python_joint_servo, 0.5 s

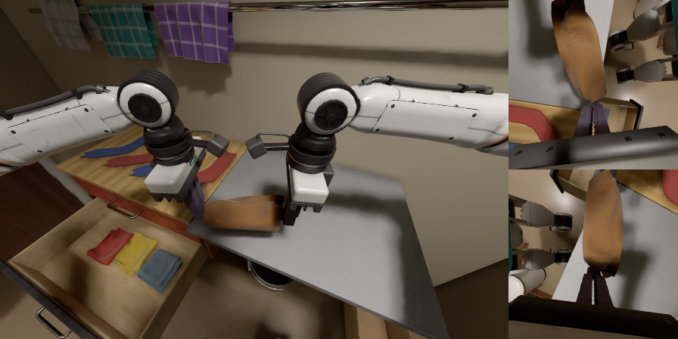R joints 99 31 -86 116 100 -92 0, 367 -78 857, 0 4 -100, 100 -9 0, 5. L joints 90 39 -76 116 97 -100 -17, 384 127 856, 0 -4 -100, -100 9 0, 5. Torso joints 221. Base. Head 0 42. Camera 154 0 1197, 74 0 -67, 0 -100 0
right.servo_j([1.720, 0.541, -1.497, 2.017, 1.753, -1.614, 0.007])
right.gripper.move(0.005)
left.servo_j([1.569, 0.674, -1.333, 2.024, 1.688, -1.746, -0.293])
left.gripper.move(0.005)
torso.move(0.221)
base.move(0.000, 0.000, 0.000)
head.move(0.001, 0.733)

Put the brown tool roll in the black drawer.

right.servo_j([1.720, 0.541, -1.496, 2.018, 1.754, -1.614, 0.006])
right.gripper.move(0.004)
left.servo_j([1.569, 0.674, -1.332, 2.024, 1.689, -1.747, -0.291])
left.gripper.move(0.000)
base.move(0.000, 0.000, 0.022)
head.move(0.004, 0.734)
